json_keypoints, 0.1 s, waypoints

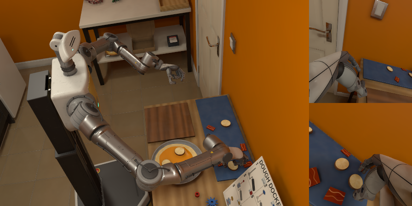R 718 -433 41, 0 0 -100, 100 -8 0, 63, tips 12 11 134, 26 91 136, 7 90 135, -11 43 72. L 612 147 134, 16 -75 -65, -98 -21 0, 17, tips 16 -27 123, 18 -74 124, 7 -47 80, -11 -43 71. Base. Camera 295 -1196 1330, 8 71 -70, 97 -22 -12
{"right": {"points": [717.3, -432.6, 161.2, 676.3, -429.9, 41.1, 759.1, -436.2, 41.4], "thumb": [12.2, 11.3, 133.9], "index": [25.7, 90.7, 135.5], "middle": [6.9, 90.3, 135.3], "ring": [-10.9, 43.5, 71.6]}, "left": {"points": [593.1, 236.2, 211.2, 593.9, 142.6, 133.8, 630.3, 150.4, 133.7], "thumb": [15.8, -27.2, 122.7], "index": [17.7, -73.8, 123.8], "middle": [7.0, -47.3, 79.9], "ring": [-10.8, -43.3, 71.2]}, "base": [0.0, 0.0, 0.000]}

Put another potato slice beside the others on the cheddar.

{"right": {"points": [716.9, -432.4, 149.2, 677.0, -429.9, 28.9, 758.4, -436.2, 29.5], "thumb": [12.8, 13.2, 133.9], "index": [25.7, 89.2, 135.5], "middle": [6.9, 89.6, 135.3], "ring": [-10.9, 43.5, 70.8]}, "left": {"points": [592.7, 236.9, 211.8, 593.5, 143.6, 134.1, 629.7, 151.3, 134.0], "thumb": [15.6, -27.2, 122.6], "index": [16.9, -73.8, 123.8], "middle": [7.2, -47.5, 79.2], "ring": [-10.9, -43.2, 71.3]}, "base": [0.5, -0.9, 0.000]}
